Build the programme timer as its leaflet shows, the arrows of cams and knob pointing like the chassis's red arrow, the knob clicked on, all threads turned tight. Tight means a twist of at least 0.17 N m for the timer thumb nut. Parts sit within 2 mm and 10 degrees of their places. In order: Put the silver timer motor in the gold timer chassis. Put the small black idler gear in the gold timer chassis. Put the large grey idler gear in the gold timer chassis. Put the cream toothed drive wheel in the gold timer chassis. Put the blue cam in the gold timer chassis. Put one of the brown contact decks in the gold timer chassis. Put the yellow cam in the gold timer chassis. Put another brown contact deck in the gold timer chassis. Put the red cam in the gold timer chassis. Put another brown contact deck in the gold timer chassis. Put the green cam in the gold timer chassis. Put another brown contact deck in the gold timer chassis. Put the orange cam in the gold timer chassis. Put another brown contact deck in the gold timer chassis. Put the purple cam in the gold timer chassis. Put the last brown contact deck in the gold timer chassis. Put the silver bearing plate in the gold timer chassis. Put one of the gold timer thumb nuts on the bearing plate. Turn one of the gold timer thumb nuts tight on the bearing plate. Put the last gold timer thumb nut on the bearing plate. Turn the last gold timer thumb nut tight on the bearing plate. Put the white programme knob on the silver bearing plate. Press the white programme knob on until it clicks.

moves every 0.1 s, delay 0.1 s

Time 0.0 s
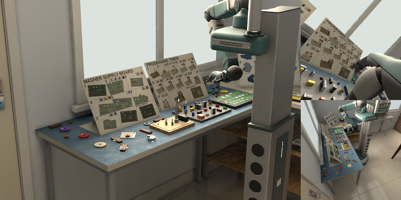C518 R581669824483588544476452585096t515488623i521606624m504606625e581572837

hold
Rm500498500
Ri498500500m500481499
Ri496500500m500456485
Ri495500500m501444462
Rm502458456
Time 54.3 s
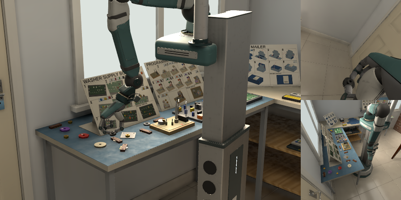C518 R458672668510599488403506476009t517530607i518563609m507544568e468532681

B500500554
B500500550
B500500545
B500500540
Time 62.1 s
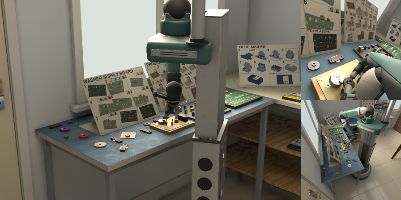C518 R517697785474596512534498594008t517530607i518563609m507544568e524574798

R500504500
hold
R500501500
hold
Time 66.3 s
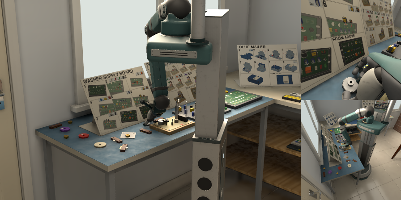C518 R491712802450585517532500595028t516517607i516577608m507544574e503585792

hold
hold
Rt500505500i500495500
hold
hold
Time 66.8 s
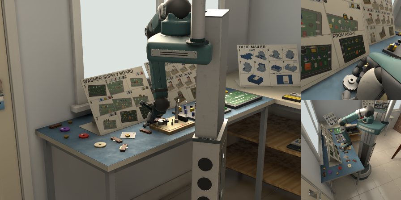C518 R491714802450585517532500595027t516518607i516576607m507544574e503587791

Ri501495500
Ri501495500
Ri501495500
Rt499498500i500495500
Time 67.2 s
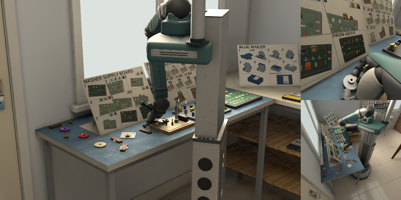C518 R491714802450585517532500595021t517521607i517570607m507544574e503587791

Ri500495500
Ri500495500
Rt499500500i500499500
Rt499503500i500499499m500500499
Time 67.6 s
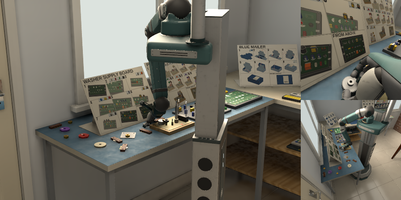C518 R490714802450585517532500595020t517519606i518564608m507544574e503587791

Rt499504500i500498499m500500497
hold
Rt499504499i500496499m500500497
Ri501495499m500500497
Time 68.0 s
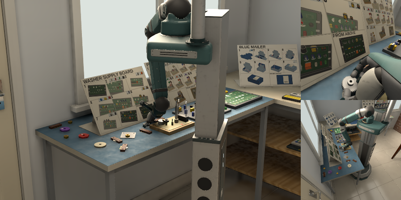C518 R491714802450585517532500595018t518522607i518565608m507544571e503587791

Rm500500497
Rm500500497
R500500501
R500492501m500500497
R500483500
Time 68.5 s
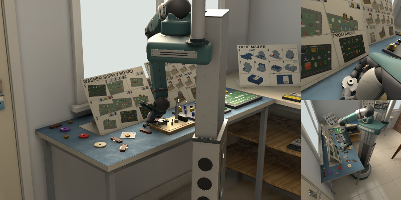C518 R491714802450585517532500595017t517523607i518565608m507544567e503587791

R500475500t500501499i501496498
R500468500i500496498m500500501
R500457500
R500448500m500500502
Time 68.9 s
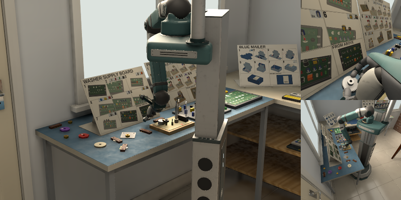C518 R491704802450585517532500595017t517523607i518565608m507544565e502578794

R501441500
R506442497500502500500
R522454491500507501500t500502499
R540470485500512501500i501495498m500500499
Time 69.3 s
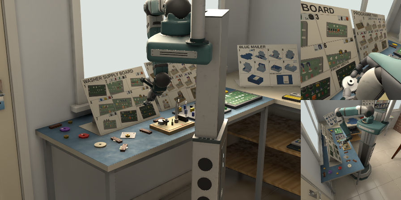C518 R492680802451585518534500594017t517523607i517565608m507544567e502556798

R551485479500516500500m500500498
R554498473500518500500
R550511470500518500500
R542523472500517500500m500501499
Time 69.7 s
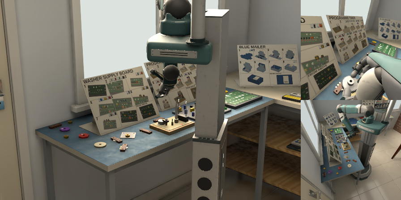C518 R512672794455585528553500585017t517523607i518565608m507544566e520555801

R526537482500511500500
R511546492
R503540497500501499500
R502527499
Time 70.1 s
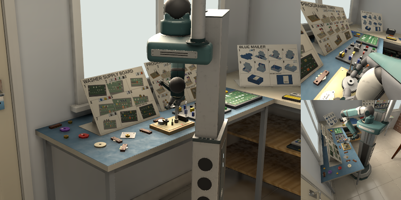C518 R523689786460585535566500575017t517523607i518565608m507545565e533577797

R502513500
R501504500t500501499i501496498
Rm500499502
hold
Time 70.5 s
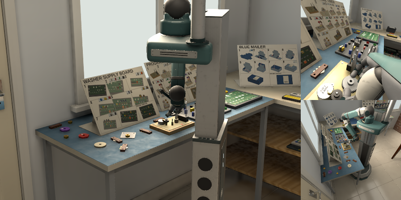C518 R524694786461585535566500575017t517523607i518565608m507545565e533580796

R500501500m500499502
R501505501500501500500m500500502
R502509501
R502509501500501500500
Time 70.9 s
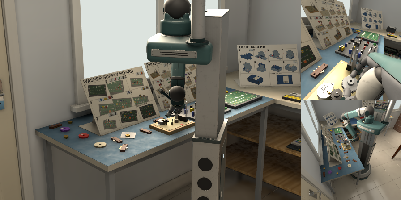C518 R524695786461585535566500575017t517522606i518565608m507544567e534580796

R501507501
hold
R500501500
hold
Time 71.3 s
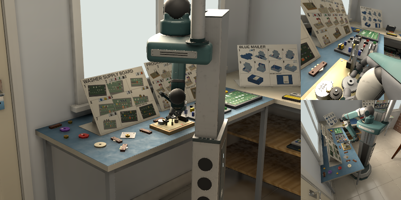C518 R524698786461585535567500574017t517522606i518565608m507544568e534582795

hold
R500502501
R501504501499501501500
R501505500
R500504500500500500500
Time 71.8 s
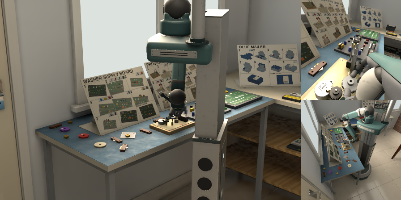C518 R524699787461585535567500574017t517522606i518565608m507544568e534583795

hold
R500501500
hold
hold
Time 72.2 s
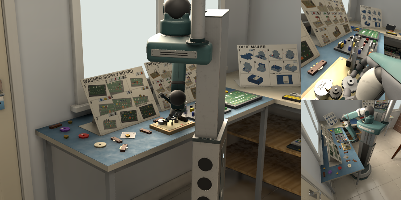C518 R525700786461585535567500574017t518522606i518565608m507544568e534584794

R500503500
R499507500
R499508500
R500507500
R500504500
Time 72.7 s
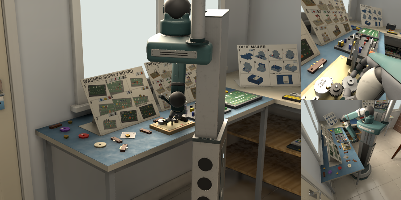C518 R524702786460585535567501574017t518522606i518565608m507544568e534586794

hold
hold
Rt500501500i500497499
R500500500t500501500i500499500
Rt500499500i500501500
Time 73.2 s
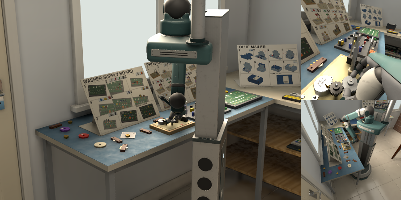C518 R524703786460585535567500574017t518522606i518565608m507544568e534586793

Rt500496500i500503500
Rt499494500i500505499
Rt498494500i499510499m500500503
Rt499499500i499507500m500500504
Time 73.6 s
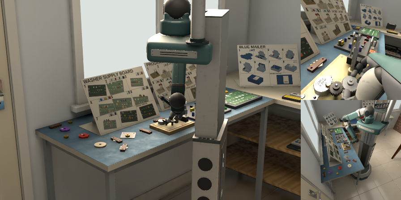C518 R524703786461585535567500574022t517519607i518568608m507544568e534586793

Rt500502499m500500505
R500498500
R500489500t500502500
R500478500m500500501
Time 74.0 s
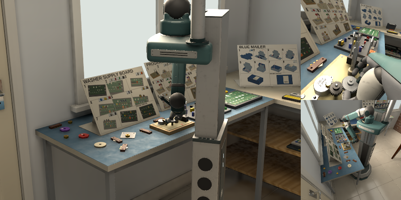C518 R524703786461585535567500574026t517518606i517575608m507544573e534586793

R500465500
R500454500
R499451500
R499453500
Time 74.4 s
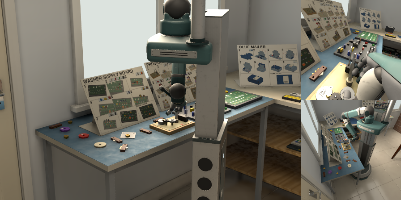C518 R525689786461585535567501574025t516519607i517575608m507544574e535575797

R499463501
R499475501
R499487500
hold
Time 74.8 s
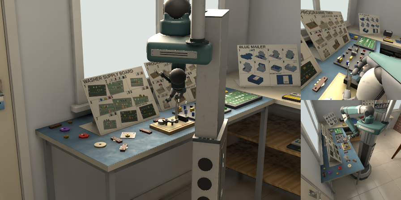C518 R524673786461585535567501574025t516519607i517575608m507544574e535561800

hold
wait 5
Rt500500501i499501502
Rt501496508i498507510
Rt502486515i498518516
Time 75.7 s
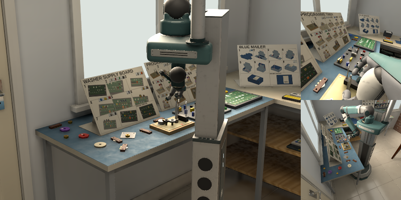C518 R524672786460585535567501574025t516519607i516575608m507544574e535560800

Rt501475515i499524513
Rt499474508i501519506
Rt499482502i501511501
Rt498493500i501505499
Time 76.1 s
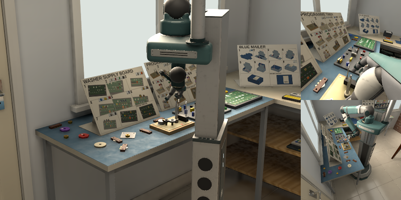C518 R524672786460585535567501574061t517496624i514601625m507544574e535560800

Rt498497499
Rt499499500
hold
hold
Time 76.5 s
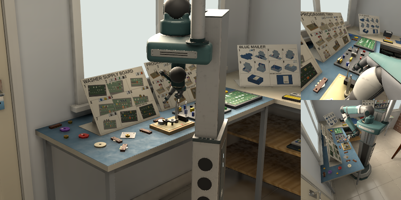C518 R524672786460585535567501574071t515488623i515603625m507544574e535560800

hold
R492503506498494498500t500506502i500496501
R484506513496488495500t500517502i500488501
R474510521495481492500
R466512526494476490500t500511500i500493499
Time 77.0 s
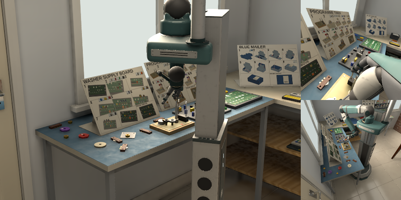C518 R518675791461589525554500584051t515501625i515591626m507544574e527556801

R461513529494473488500t500497499i500503499
R460514529495472487500t500503500i500496500m500500498
R461513528496473487500t500501500i500499500m499500500
R463512525498475488500t500506500i500494500m500500499
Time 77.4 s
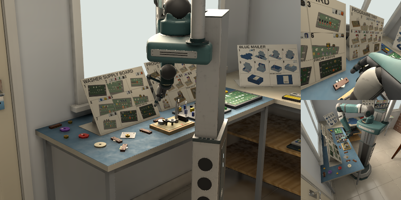C518 R504680801471596507522500597049t515503625i515590626m507544573e514549800

R471509519499481491500t500506500i500495500m500500497
R481506512500487494500t500499500i499500500m500500501
R490503506500493497500t500504500i500496500m500499500
Rt500498500i500502500m500500503
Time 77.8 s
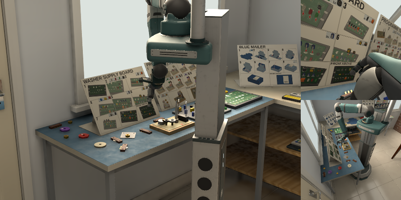C518 R494684808483599499497500600043t516507625i515586626m506544572e504547798

R499500500
hold
B499500500
B490500500
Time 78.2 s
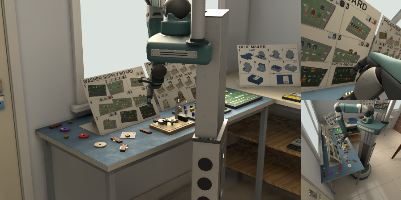C518 R494684808483599499496500600044t515506625i515587626m506544574e503547798

B475500500
B463500500
B460500500
B468500500
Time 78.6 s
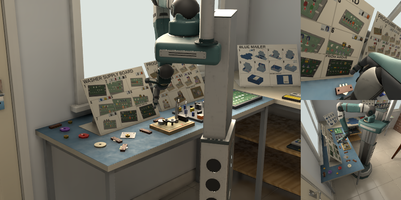C518 R507684804483598499497500600045t515506625i515587626m506544574e515547794

B484500501
B497500505
B502500512
B501500522
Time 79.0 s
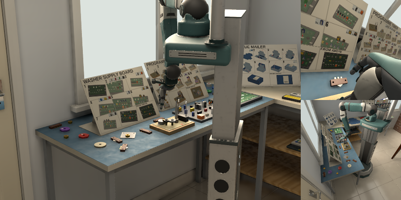C518 R509684803483599499496500600045t515506625i515587626m506544574e519547793

B500500531
B499500540
R499500500 B500500548
B500500556
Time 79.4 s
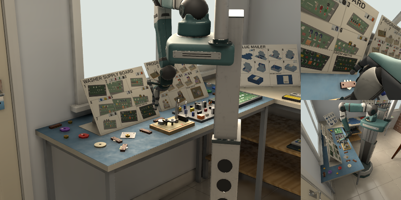C518 R500684798483599497486500599045t515506625i515587626m506544574e512547789

B500500563
R500500499 B500500569
B500500574
B500500578
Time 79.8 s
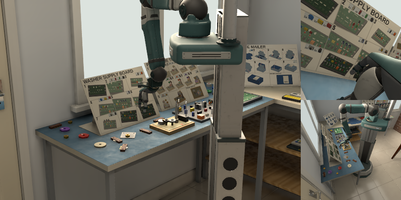C518 R484684785484598494467500594045t515506625i515587626m506544574e497547780

B500500581
B500500582
B500500583
B500500583
